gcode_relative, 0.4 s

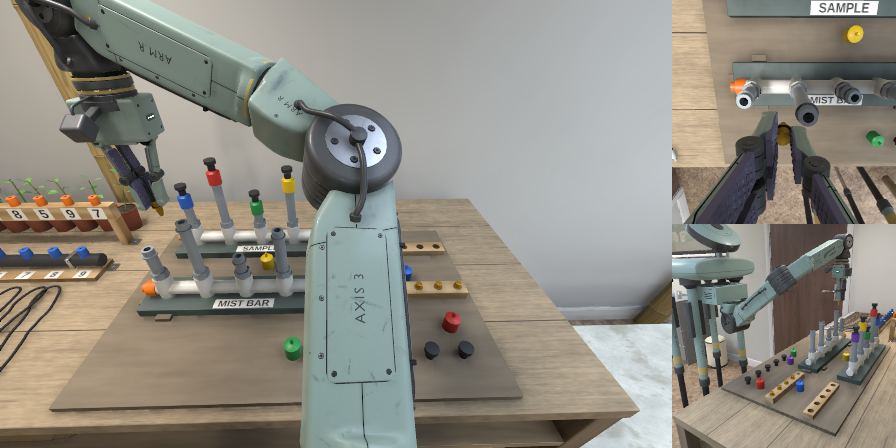R 637 297 268, -1 -1 -100, 2 -100 1, 10. Base. Head 0 35. Camera 244 0 489, 82 0 -58, 0 -100 0

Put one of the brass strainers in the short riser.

G91 G1 X-1.4 Y44.2 Z-50.7 A0.0 B-0.2 C0.1 S8.1
